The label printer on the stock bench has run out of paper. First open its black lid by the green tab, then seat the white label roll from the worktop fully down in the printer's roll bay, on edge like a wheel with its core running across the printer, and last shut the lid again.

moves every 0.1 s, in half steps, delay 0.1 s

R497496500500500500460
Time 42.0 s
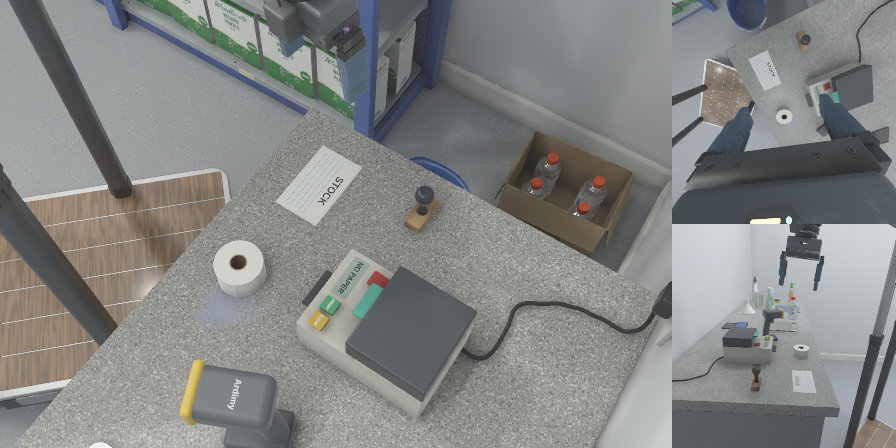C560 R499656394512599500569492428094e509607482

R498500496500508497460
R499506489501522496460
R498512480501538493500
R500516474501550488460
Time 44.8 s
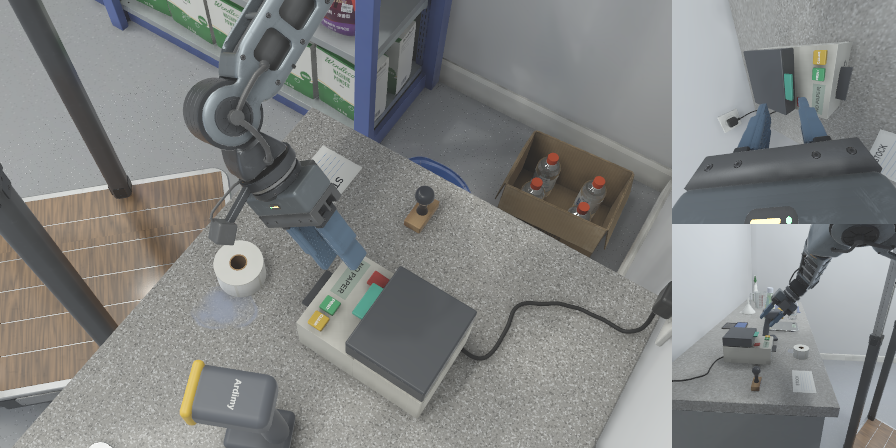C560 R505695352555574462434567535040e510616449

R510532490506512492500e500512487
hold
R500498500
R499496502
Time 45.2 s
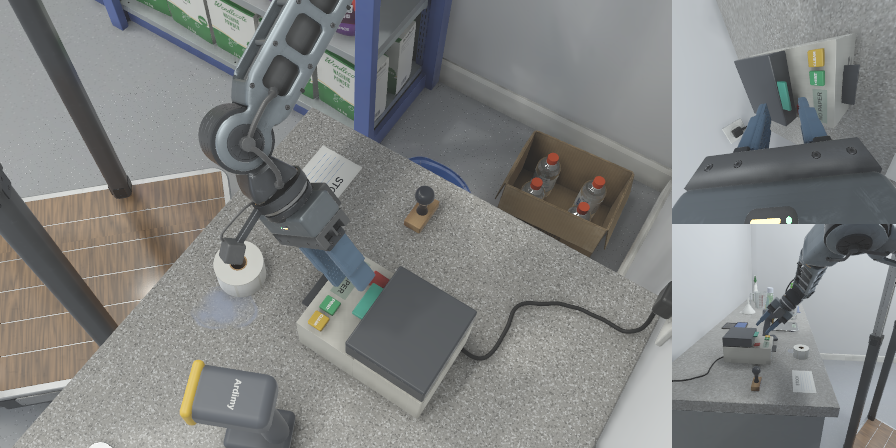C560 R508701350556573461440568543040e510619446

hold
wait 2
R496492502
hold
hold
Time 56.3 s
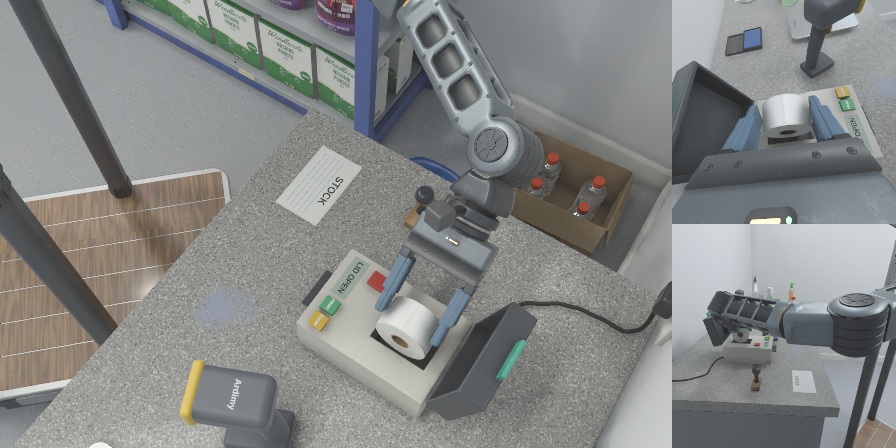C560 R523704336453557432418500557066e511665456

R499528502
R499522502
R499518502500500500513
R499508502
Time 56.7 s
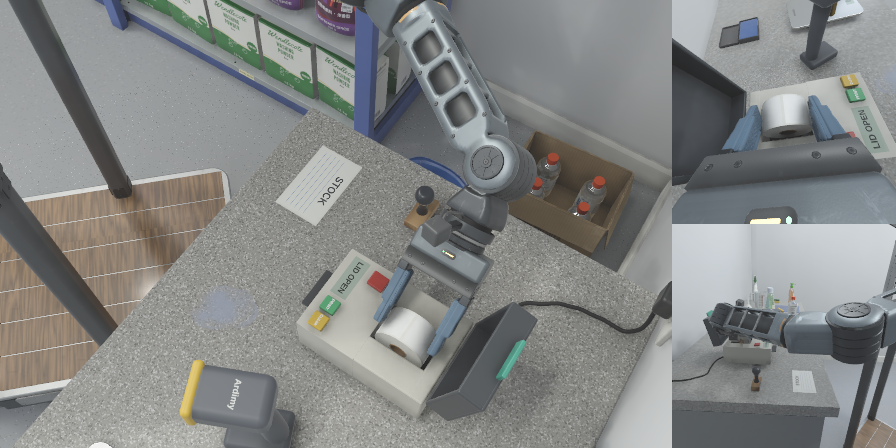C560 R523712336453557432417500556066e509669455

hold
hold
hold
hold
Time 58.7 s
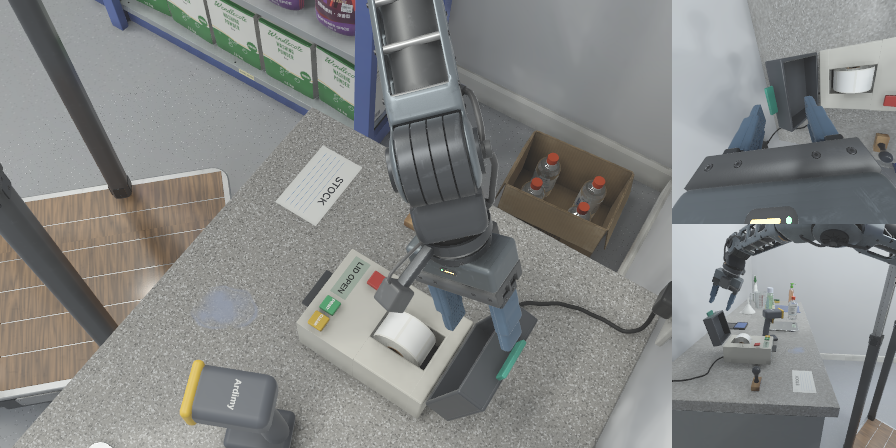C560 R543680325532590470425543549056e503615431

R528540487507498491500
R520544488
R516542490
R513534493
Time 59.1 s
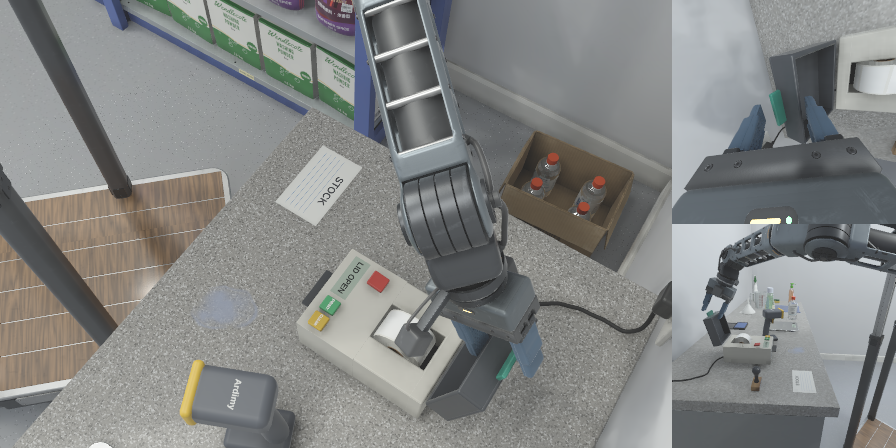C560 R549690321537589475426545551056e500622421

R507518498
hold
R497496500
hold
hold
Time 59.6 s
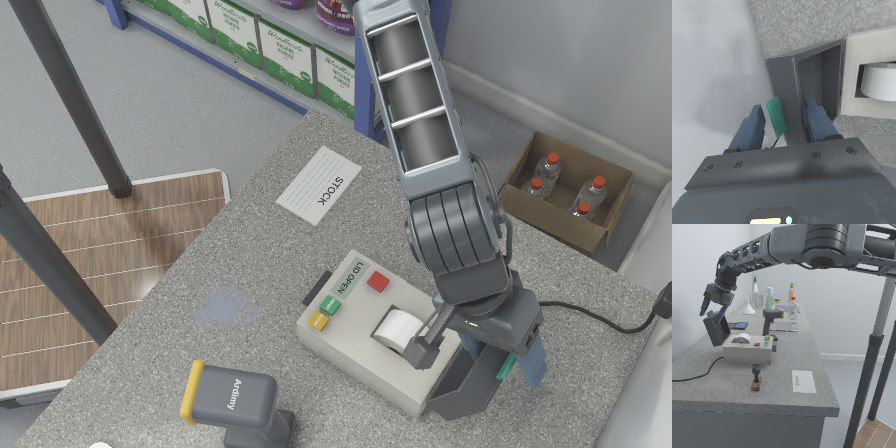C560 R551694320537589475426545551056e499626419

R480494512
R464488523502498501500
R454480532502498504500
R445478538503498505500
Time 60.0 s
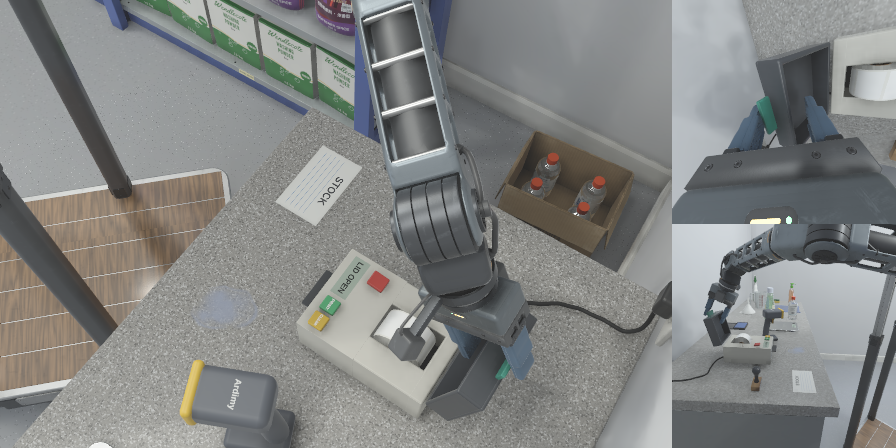C560 R546692323537590475426544550057e500623422

R433482546505500507500e509454540
R429488548505500509471e506454541
R427496550505500509500e507464539
R430502547
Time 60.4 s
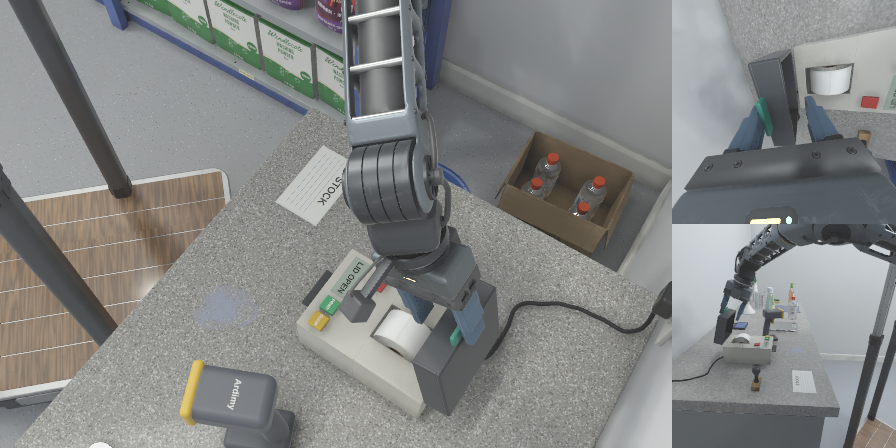C560 R532690333532592478423539551056e502613431

R441514540498500496500e508484535
R454522532493500489500e514504534
R462530526488500483500e513510528
R467534522485500478500e514520521
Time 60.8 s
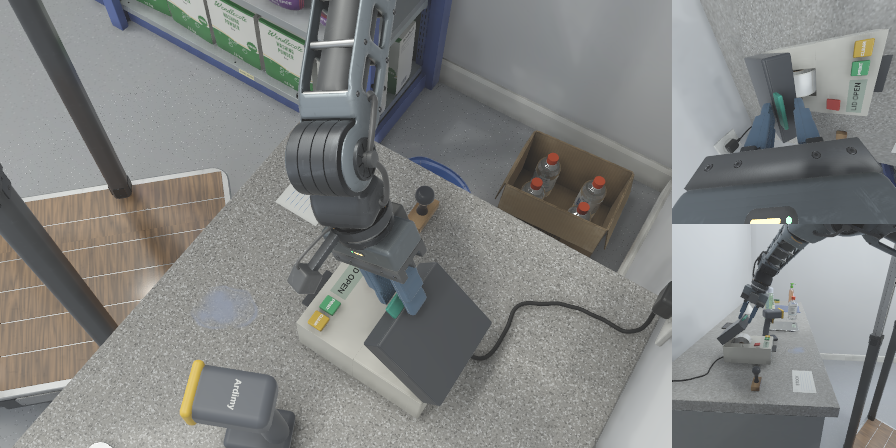C560 R521694341537590476425544550027e505610438

R472536519484500475500e518538519
R475534516483500476500e514540508
R480532512485500478500e509532502
R485528509486500479500
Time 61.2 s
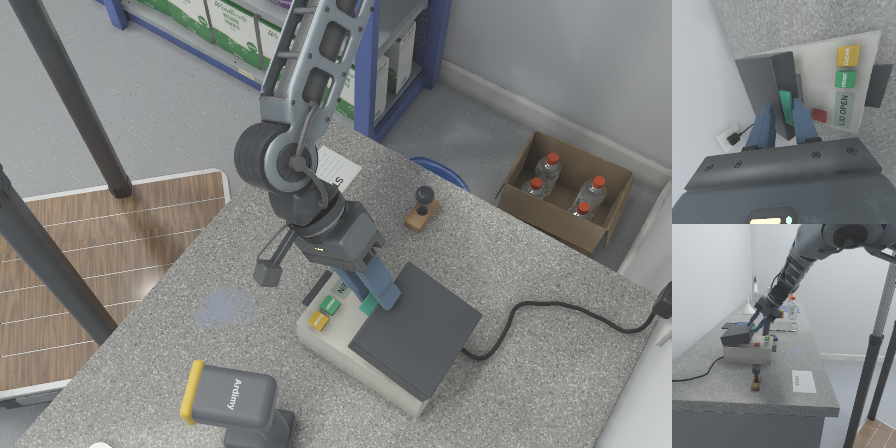C560 R515702345552578465435562544027e508616442

R489522507490500484500
R491516505495500491500
R492514504497500495500
R495514503
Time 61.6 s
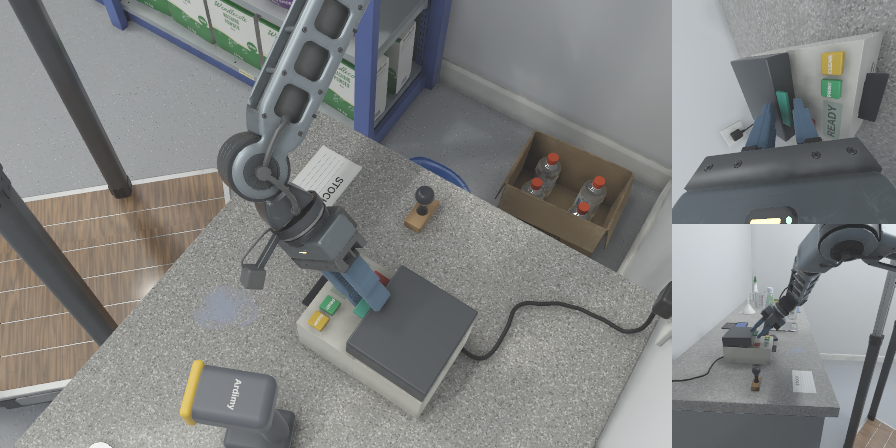C560 R513708346559570460442571539027e509622441

R495516503
R495520503
R498516503502500501500
hold
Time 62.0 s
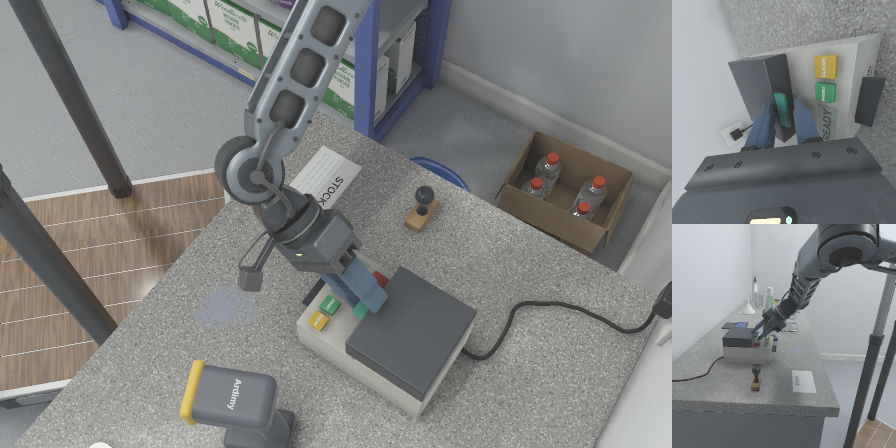C560 R513710346561568459443573538029e509624441

hold
R493498505
R487484510
R474464517
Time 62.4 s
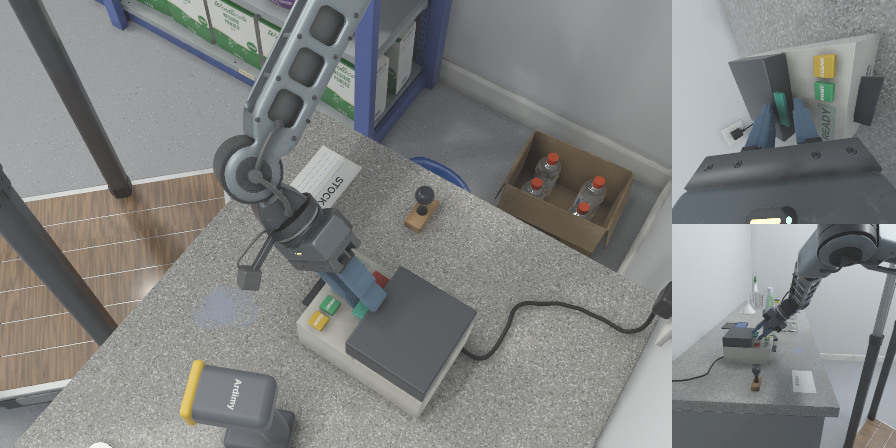C560 R512709347561568459443573538027e509624441

R466448524502500501540e496454515
R459432526503500505540e492438519
R459420526507500511540e497448533
R464408523510500516540e502464545
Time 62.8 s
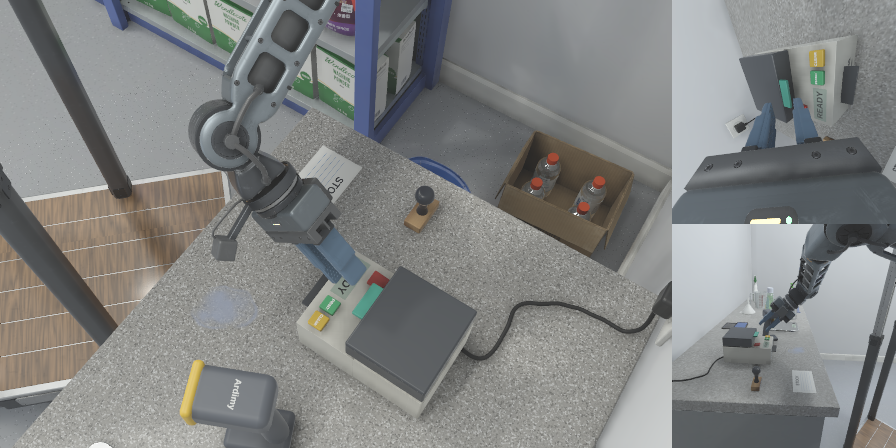C560 R505697351558571461441570540030e508615444

R472406519514500518540e506484543
R479422514510500516540e504490531
R484444510508500512540e504498521
R491468505505500507532e503502510
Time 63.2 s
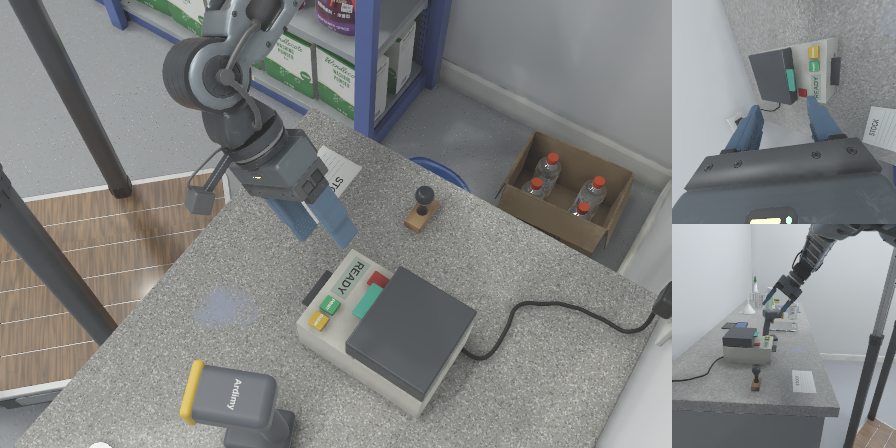C560 R499680355549580467433559545066e509610452

hold
hold
hold
hold
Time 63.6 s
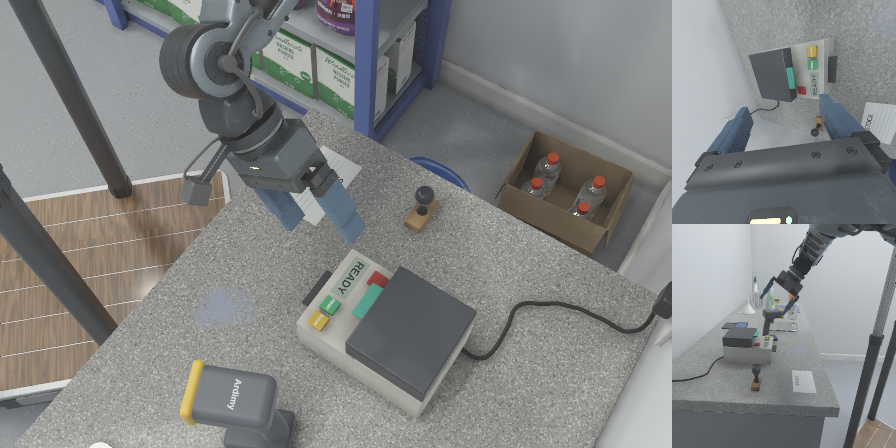C560 R499678356547582468432557546093e509610453

hold
hold
R498498499
hold
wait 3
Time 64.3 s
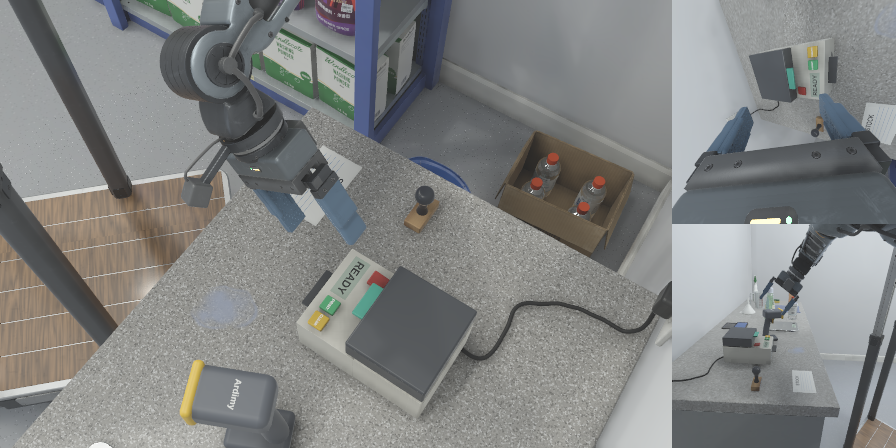C560 R499678355547582468432557546093e509610453

hold
hold
hold
hold
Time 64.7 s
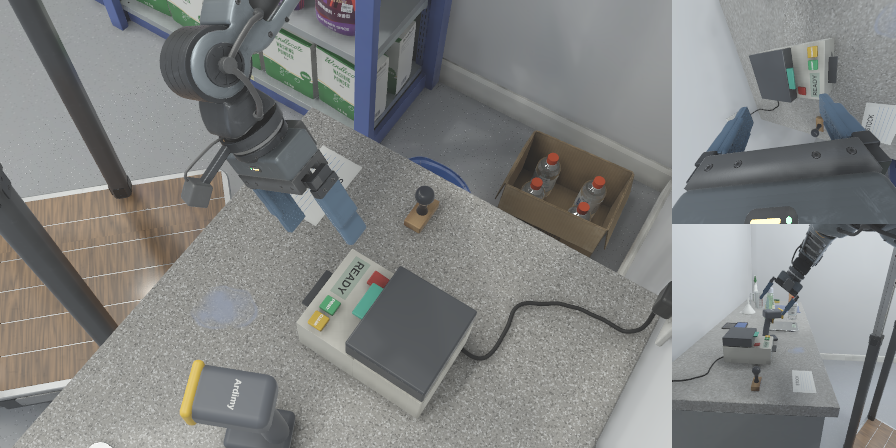C560 R499678355547582468432557546093e509610453

hold
hold
hold
hold
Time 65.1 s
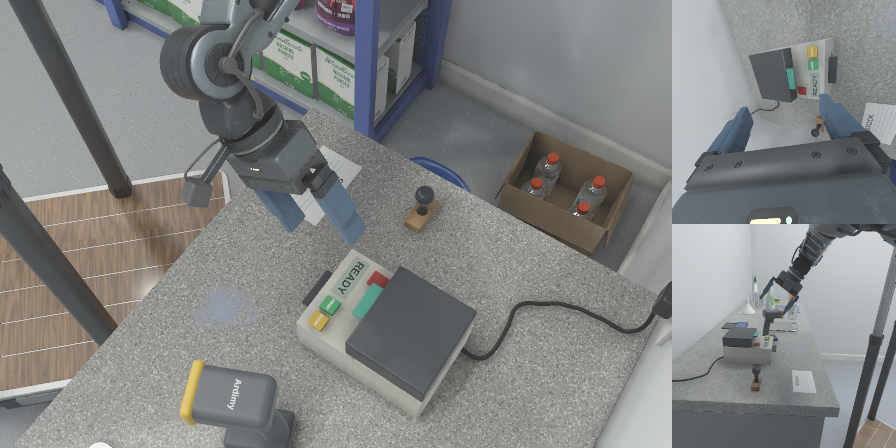C560 R499678355547582468432557546093e509610453

done
